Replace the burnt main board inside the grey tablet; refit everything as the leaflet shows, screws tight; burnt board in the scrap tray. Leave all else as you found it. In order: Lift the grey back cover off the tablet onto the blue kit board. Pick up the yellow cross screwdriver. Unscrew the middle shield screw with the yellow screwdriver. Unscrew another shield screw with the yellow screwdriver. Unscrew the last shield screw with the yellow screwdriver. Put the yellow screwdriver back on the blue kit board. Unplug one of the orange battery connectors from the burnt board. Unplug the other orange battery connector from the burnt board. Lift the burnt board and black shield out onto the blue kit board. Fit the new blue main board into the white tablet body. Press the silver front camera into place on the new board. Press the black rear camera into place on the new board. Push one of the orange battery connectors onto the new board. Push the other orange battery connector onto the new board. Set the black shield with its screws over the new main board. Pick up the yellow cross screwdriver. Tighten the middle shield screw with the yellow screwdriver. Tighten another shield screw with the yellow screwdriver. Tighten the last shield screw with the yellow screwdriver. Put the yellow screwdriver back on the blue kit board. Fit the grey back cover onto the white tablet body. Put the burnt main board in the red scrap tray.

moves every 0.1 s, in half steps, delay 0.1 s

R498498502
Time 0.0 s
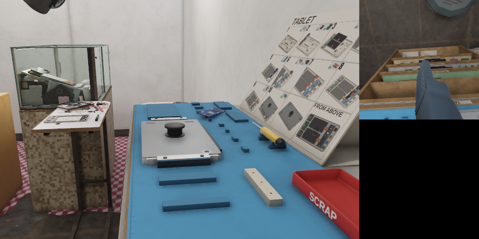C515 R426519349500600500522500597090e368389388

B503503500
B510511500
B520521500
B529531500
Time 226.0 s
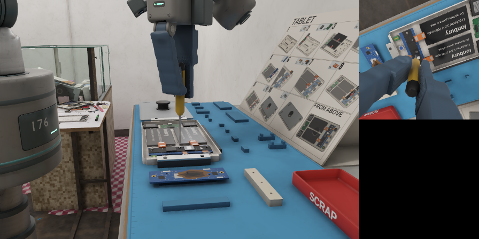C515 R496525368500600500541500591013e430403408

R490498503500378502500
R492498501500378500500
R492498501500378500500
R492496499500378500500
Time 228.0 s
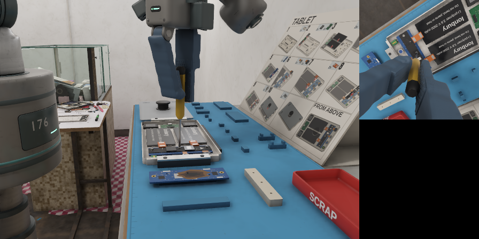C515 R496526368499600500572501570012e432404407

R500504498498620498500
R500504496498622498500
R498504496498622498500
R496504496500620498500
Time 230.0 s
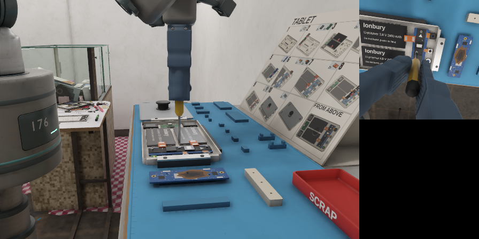C515 R495525366499600500506500400013e430403407

R502498506500380498500
R502496506500378498500
R503496508500378500500
R503496508500378500500
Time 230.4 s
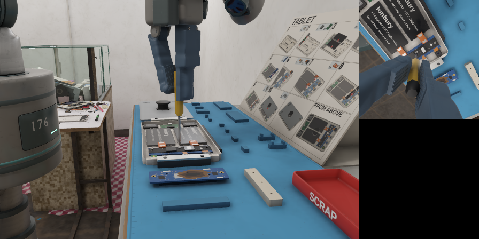C515 R496525366500600500580500441013e431403407

R501498508500378500500
R499498508502378500500
R497498508502378500500
R495496508500378500500
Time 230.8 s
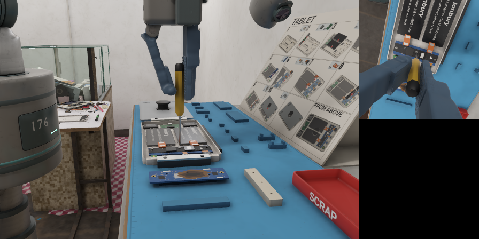C515 R497525367500600500597500526013e431403408

R495496508500378500500
R494496506500378500500
R492498505502378500500
R492498505502378500500
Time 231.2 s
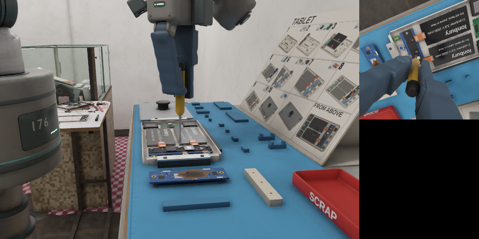C515 R496525368500600500540500591013e430403408

R490498503500378502500
R490498501498378502500
R492498501500378500500
R494498498500378500500
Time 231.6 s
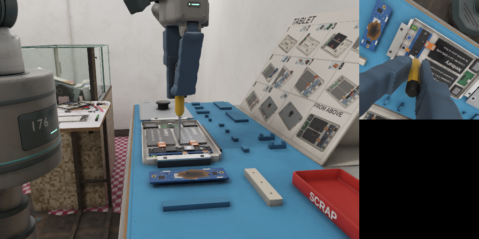C515 R494525368500600500454500589013e430402408

R494498496500378502500
R496502496498386502500
R498506498498426500500
R498510502500480500500
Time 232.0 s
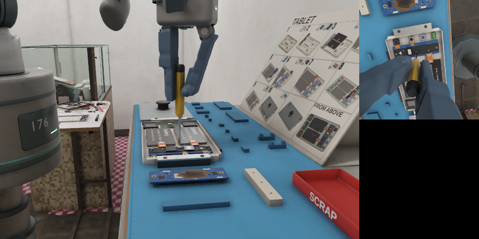C515 R494526367500600500403500525013e430402408

R498506506500544500500
R501504508498592500500
R503504508500616500500
R502504506502620498500
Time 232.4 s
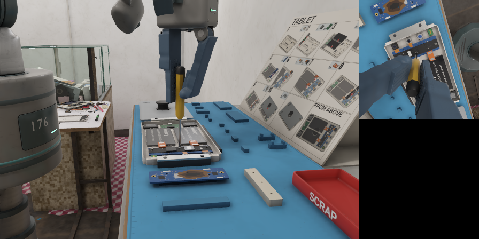C515 R494526368499600499420500560013e430403408

R502504506502620498500
R504504504500620498500
R504504504500620498500
R504504502500620498500
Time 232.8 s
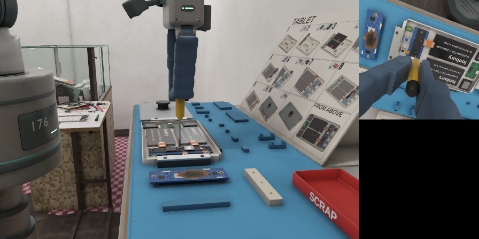C515 R495526369499600500494500600013e431403408

R504504502500620498500
R504504500500620498500
R502504498498620498500
R502504498498620498500
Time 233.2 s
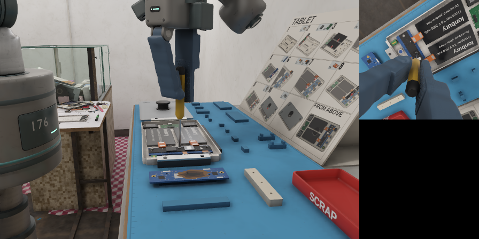C515 R496526368499600500572500570013e432404408

R500504498498620498500
R500504496500620498500
R498504496500620498500
R498504496500622500500
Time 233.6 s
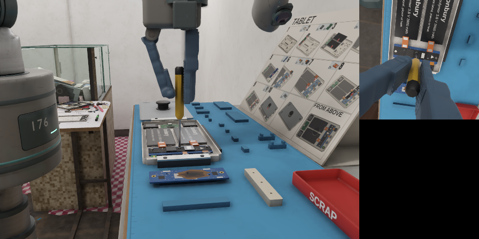C515 R497526367500600500600500491012e432404407

R496504498498622500500
R494504498498620500500
R494504500498620498500
R492504501498620500500
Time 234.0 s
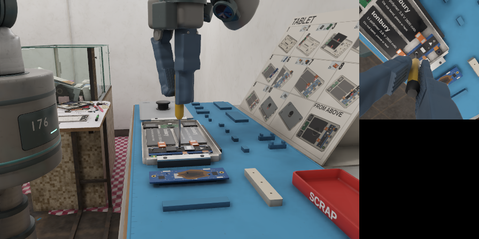C515 R496526366500600500557500418012e432404406

R492504501500620500500
R492504503500612500500
R494504502500574500500
hold
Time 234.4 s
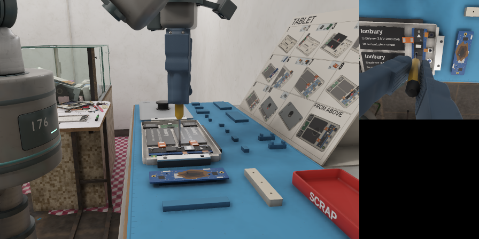C515 R495526366500600500480500402012e431404406

hold
hold
R498496504
R498488504498496500500
R500488502498470500500
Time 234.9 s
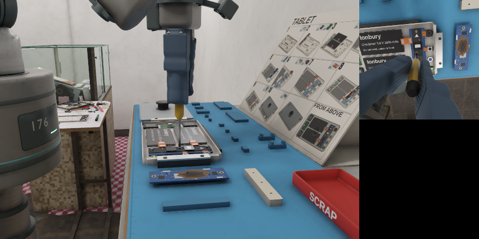C515 R495526366500600500475500403013e431404406

R502490502500438500500
R504496502500408500500
R504496504500390498500
R502498506500380498500
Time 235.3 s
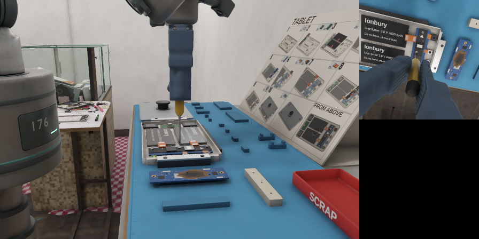C515 R495525365499600500516500401013e431404407

R502496506500378498500
R503496508500378500500
R503496508500378500500
R501498508500378500500
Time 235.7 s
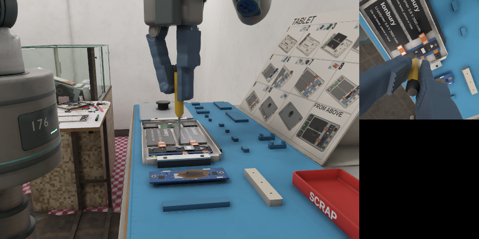C515 R496525366500600500586500450013e431403407

R499498508502378500500
R497498508502378500500
R497496508502378500500
R495496508500378500500
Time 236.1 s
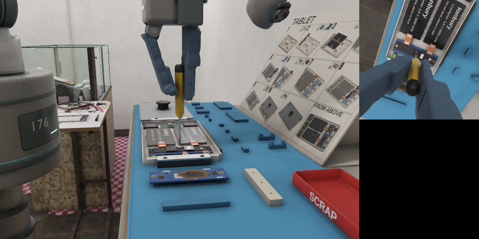C515 R497525368500600500593500536013e431403408

R492496507500378500500
R492498505500378500500
R492498505502378500500
R492498503500378502500
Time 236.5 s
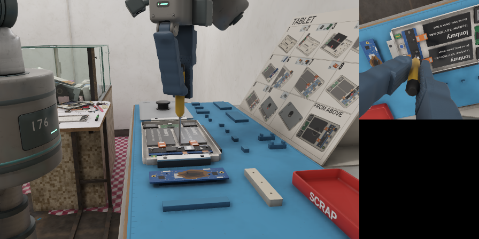C515 R496525368500600500530500595013e430402408

R490498501500378502500
R492498501500378500500
R492498499500378500500
R494498496498376500500
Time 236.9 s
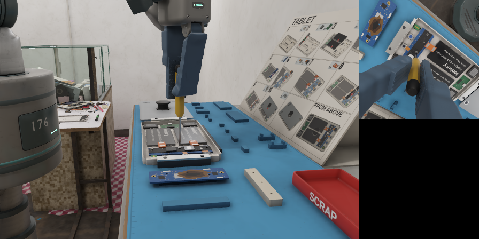C515 R494525368500600500445500583013e430402408

R496502496498384502500
R498508498500428502500
R498512502500474500500
hold
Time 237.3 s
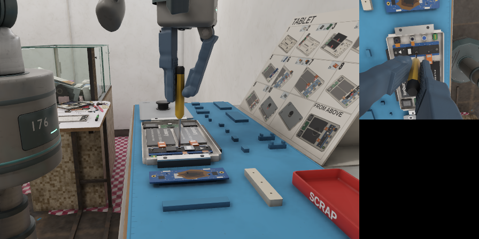C515 R494526367499600500402499522013e430403407

hold
hold
R500508504500534500500
R500508506500566500500
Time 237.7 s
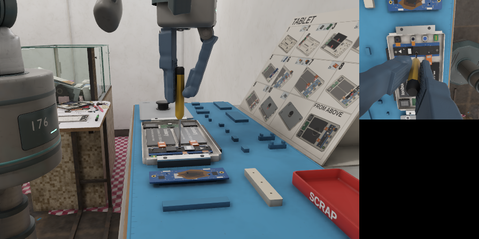C515 R494526367500600500402500520013e430403407

R500508506500582500500
R500508506500582498500
R500508506500584498500
R502508506500584498500
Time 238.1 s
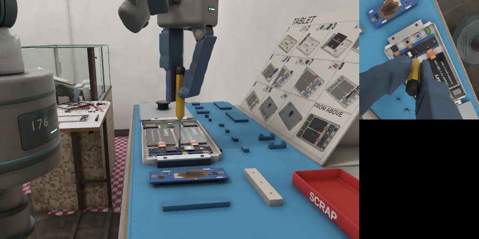C515 R494526368499600499425500566013e430403408

R502508504500582498500
R502508504500582498500
R502508502500584498500
R502508502500584498500
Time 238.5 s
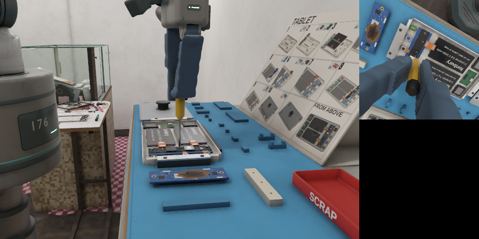C515 R495526369499600499475500597013e431403408

R502508502500582498500
R502508502500582498500
R502508500500584498500
R502508500500584498500
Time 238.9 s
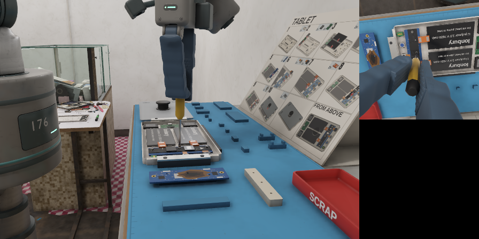C515 R496526368499600500534500594012e431404408

R502508500500584498500
R500508500498584498500
R500508500498584498500
R500508498500582498500
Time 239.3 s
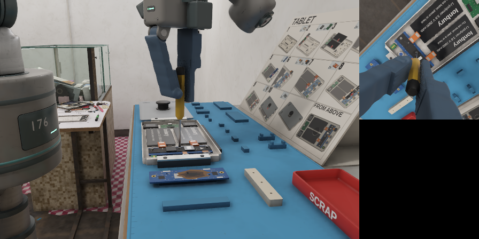C515 R497526368499600500581501559012e432404407

R500506498500582498500
R498506498500584498500
R498506498498584498500
R498506498498580500500
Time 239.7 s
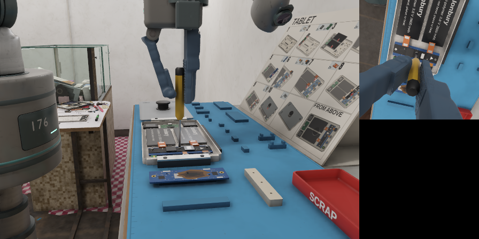C515 R497526367499600500600501504012e432404407

R498506500498562500500
R498498502500488500500
hold
hold
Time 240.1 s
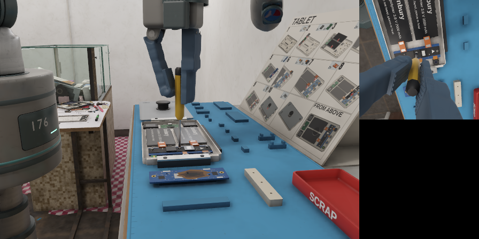C515 R497526367499600500596501473013e432405407

hold
hold
R498488502498500498500
R496482504498492498500
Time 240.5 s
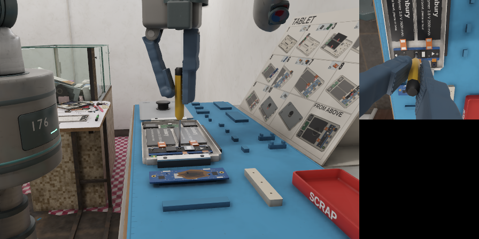C515 R497526367499600500598501480013e432404407

R498482506498450498500
R497492508500406500500
R492496507500384500500
R482498503500380500500
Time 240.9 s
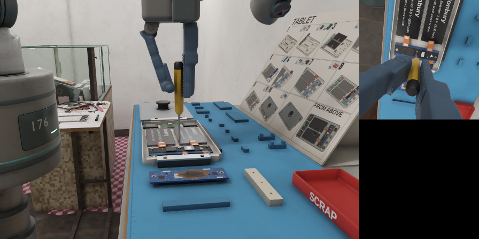C515 R496524367500600499599500515013e430403408

R470496500500380500500
R460498499502380502500
R456496497500380502500
R457498495500380502500
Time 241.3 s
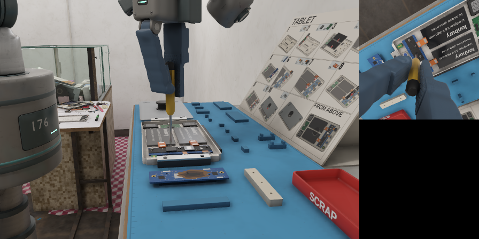C515 R491524367501600500551500586013e427400408

R464498497500380502500
R472498496500380502500
R482498497500380500500
R490498499500380500500
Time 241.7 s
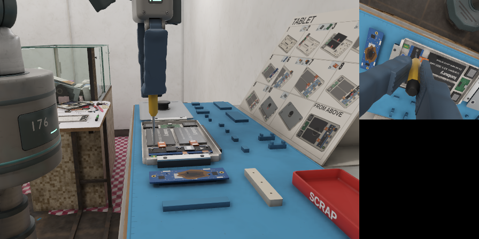C515 R484524366501600500467500594013e423398408

R494500498498380500500
R496502496498388502500
R496502498498428502500
R498498500498472500500
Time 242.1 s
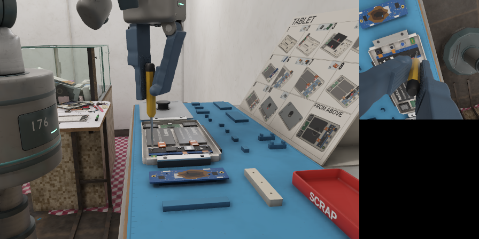C515 R482525365500600500407500536013e423398407

hold
R498496504
R498498504500500500500
R498498502
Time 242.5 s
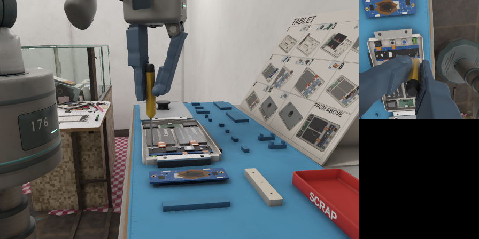C515 R482525365500600500403500525013e423398407

R498500502
R498506502
R498508506500526500500
R501506508500572500500
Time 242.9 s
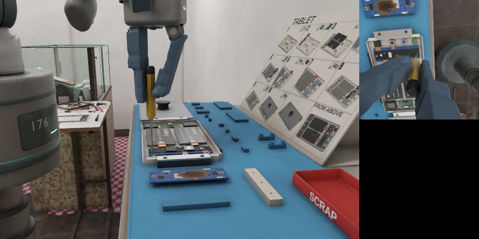C515 R482525365500600500403500526013e423398407

R503504508500606500500
R504504506502616500500
R504504506502618498500
R504504506502620496500
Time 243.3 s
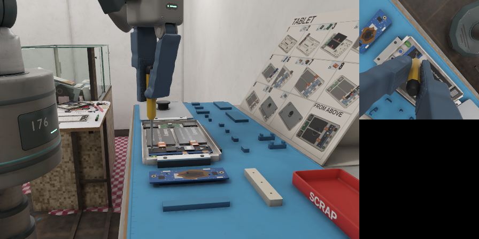C515 R483525366499600500446500584013e424399408

R504504504500620496500
R506504502500620498500
R506504502500618498500
R504504500500618498500
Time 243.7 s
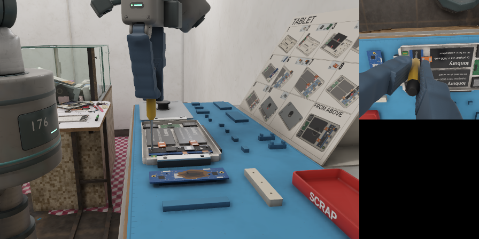C515 R484525366499600500530500595013e425399407

R504504498500620498500
R504504498500620498500
R502504498500620498500
R500504496498620498500
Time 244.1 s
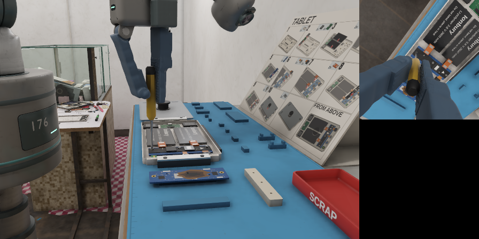C515 R485525365499600500592501539012e426400407

R498504496498620498500
R498504496498618498500
R496504496498618498500
R496504496500620498500
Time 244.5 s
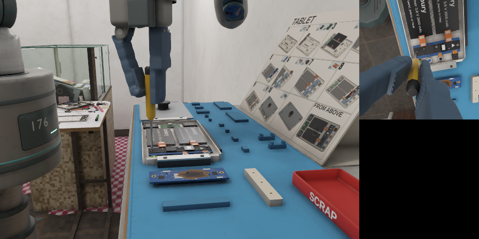C515 R485525364500600500590500455012e425400406

R494504498500620500500
R494504500500620500500
R492504501498620500500
R492504503498620500500
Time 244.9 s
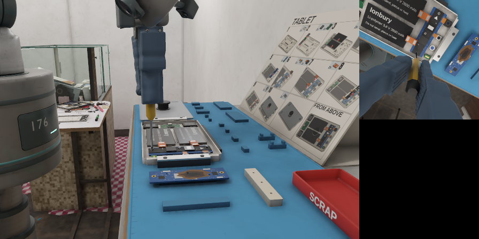C515 R484526363500600501524500403012e425400406

R494504502500594500500
R496504502500548500500
hold
hold
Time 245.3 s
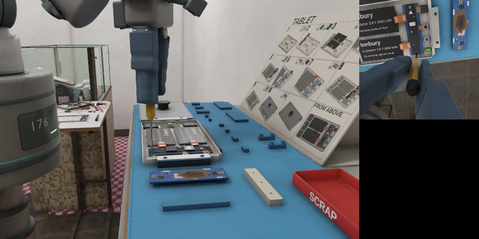C515 R483526363500600500471501404013e424400406

hold
R498496502
R498490502498494500500
R500488502498468500500
R502490504500438500500
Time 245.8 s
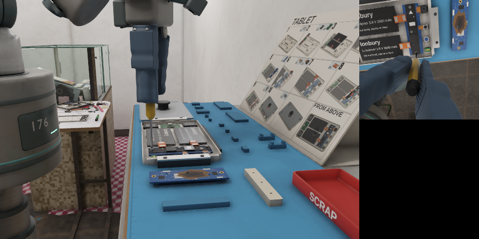C515 R483525363500600500475500403013e424399406

R504496504500408500500
R504498504500390500500
R504498504500380498500
R504496506500378498500
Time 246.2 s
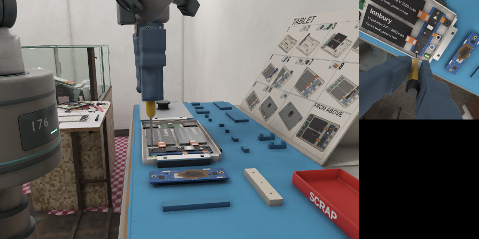C515 R485524363500600500543500410013e424399406

R503496508500378498500
R503496508500380498500
R501498508500380500500
R499498508500378500500
